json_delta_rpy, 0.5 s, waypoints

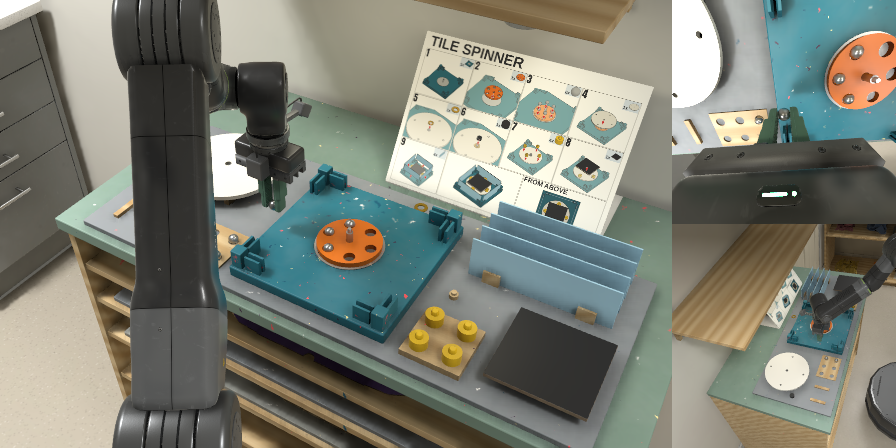R 561 253 100, 0 1 -100, 0 -100 -1, 17. Base. Camera -212 -373 888, 64 41 -65, 53 -85 -1

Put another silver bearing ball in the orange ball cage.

{"arm": {"position": {"x": 48.8, "y": -108.9, "z": -0.8}, "rotation": {"roll": -0.3, "pitch": -0.1, "yaw": 0.0}, "grip": 0.00}}
